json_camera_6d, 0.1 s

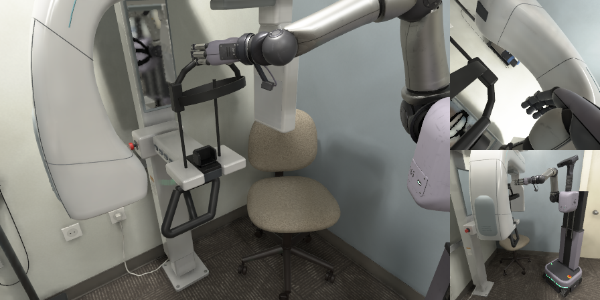R -35 -234 720, -31 -34 89, -95 19 -26, 60, tips 12 3 105, 18 75 106, 3 75 106, -10 76 102. Camera 1483, -5 -89 -46
{"arm": {"position": [-0.035, -0.234, 0.720], "rotation": [0.085, 0.921, 0.379, -0.947, 0.193, -0.257], "gripper": 0.060, "thumb": [0.012, 0.003, 0.105], "index": [0.018, 0.075, 0.106], "middle": [0.003, 0.075, 0.106], "ring": [-0.010, 0.076, 0.102]}}

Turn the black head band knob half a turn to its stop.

{"done": true}
